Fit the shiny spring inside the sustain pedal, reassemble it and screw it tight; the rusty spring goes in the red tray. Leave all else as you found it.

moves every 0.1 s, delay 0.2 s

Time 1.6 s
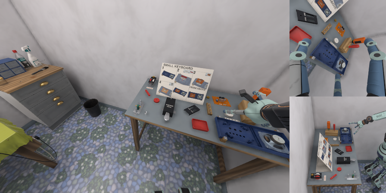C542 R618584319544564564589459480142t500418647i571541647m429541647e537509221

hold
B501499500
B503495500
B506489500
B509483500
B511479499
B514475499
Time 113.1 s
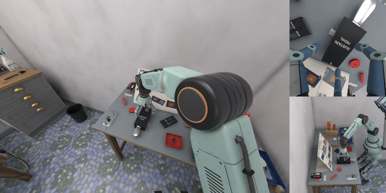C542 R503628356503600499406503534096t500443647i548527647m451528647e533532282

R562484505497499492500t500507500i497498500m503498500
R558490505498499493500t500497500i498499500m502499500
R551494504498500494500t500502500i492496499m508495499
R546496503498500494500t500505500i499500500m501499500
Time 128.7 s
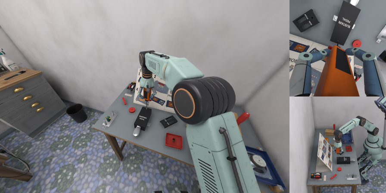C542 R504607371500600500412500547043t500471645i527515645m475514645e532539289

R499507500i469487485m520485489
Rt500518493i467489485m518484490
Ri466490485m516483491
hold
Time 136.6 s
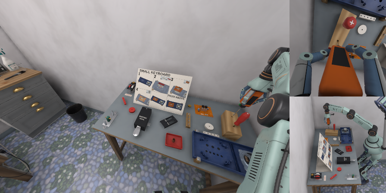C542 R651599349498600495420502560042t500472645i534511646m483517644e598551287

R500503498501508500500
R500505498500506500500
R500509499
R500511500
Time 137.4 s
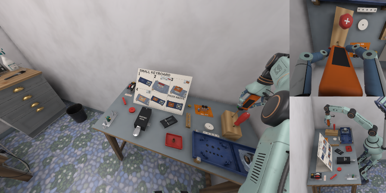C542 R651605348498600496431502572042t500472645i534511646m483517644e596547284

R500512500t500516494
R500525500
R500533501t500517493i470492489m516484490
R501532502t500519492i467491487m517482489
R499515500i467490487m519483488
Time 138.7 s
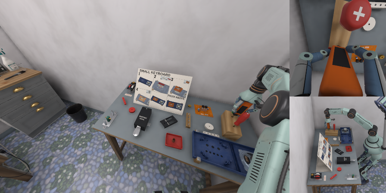C542 R651618348499600496431502572042t500472645i533512646m482515644e596548285

Rt500499500i501501500m499500500
Rt500497500i502502500m497501500
R500500500t500495500i503502500m496502500
Rt500490500i506507500m485506501
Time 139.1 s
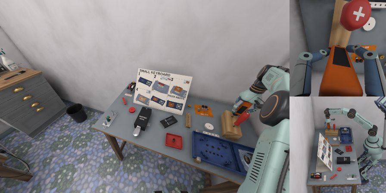C542 R651618348499600496431502572046t500470645i535513646m481516644e596548285

Rt500491501i503507501m486505502
Ri499505501m489503502
Rt500497501
Ri497500500
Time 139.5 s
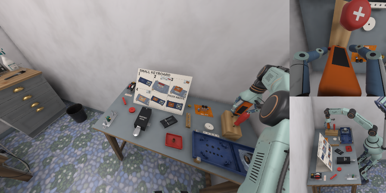C542 R651618348498600496431502572065t500461646i539520646m468521646e596548285

Rm498500500
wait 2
R500485500t500489500i509506500m490505500
R499469499501500499500
R499463499504500497500t500491500
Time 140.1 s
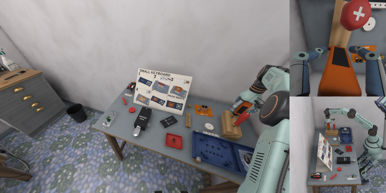C542 R651618348498600496431502572067t500459646i536520647m464521647e596548285

R499463499507500495500
R500463499509500493500
R498466497511501492500t500494500i505503500m495503500
R492473489510501493500t500492500i507504500m493504500
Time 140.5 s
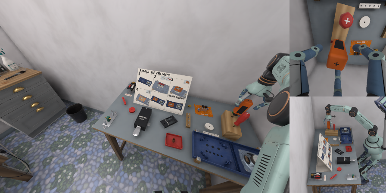C542 R651601348504600504431500572088t500448647i545526647m455526647e593541281

R484480479509500493500
R474488468511499492500
R467494458513500490500
R463497452514500489500
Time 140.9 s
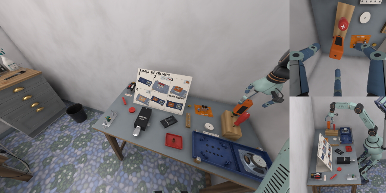C542 R647591342516597519431497572102t500441647i551529647m449529647e581526269

R464499453514500490500
R477500469509500493500
R492501489
hold
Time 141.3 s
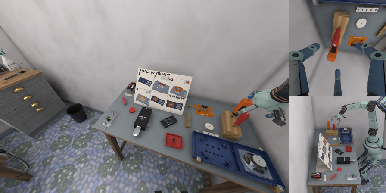C542 R632589324531587539430493571103t500440647i552530647m448530647e556510243

hold
hold
hold
hold
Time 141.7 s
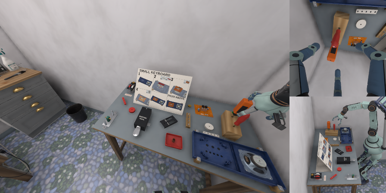C542 R631589323531586539430493571103t500440647i552530647m448530647e552509240

hold
hold
hold
hold
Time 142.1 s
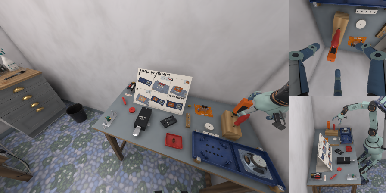C542 R631589323531587539430493571103t500440647i552530647m448530647e552509240

hold
hold
hold
hold
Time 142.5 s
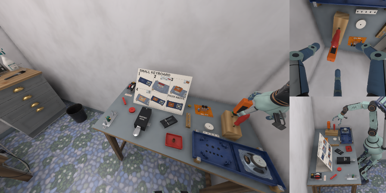C542 R631589323531587539430493571103t500440647i552530647m448530647e553509240

hold
hold
hold
hold
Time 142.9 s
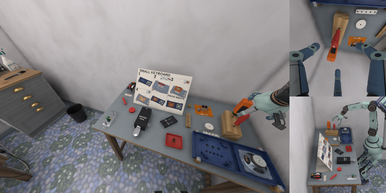C542 R631589323531587539430493571103t500440647i552530647m448530647e553509240

done
